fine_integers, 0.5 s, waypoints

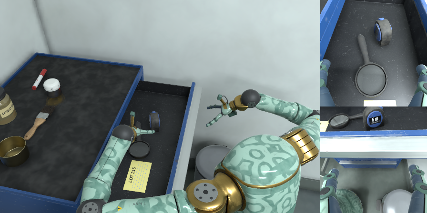R 404 -133 837, 52 60 -60, 76 -66 0, 83, tips 0 -50 96, 0 49 97. L 470 142 860, 55 -55 -63, -71 -71 0, 83, tips 0 58 91, 0 -57 92. Camera -183 456 1609, 63 -40 -67, -53 -85 0
40435,-13297,83666,-22949,-10460,-11402,8320,0,-4957,9642,0,4903,9685,46950,14237,86040,23700,-9805,11363,8320,0,5770,9137,0,-5664,9225

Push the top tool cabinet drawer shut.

41645,-12879,80666,-23182,-9776,-11970,8320,0,-4950,9645,0,4898,9687,46950,14237,88840,23786,-9780,11470,8320,0,5827,9135,0,-5738,9239
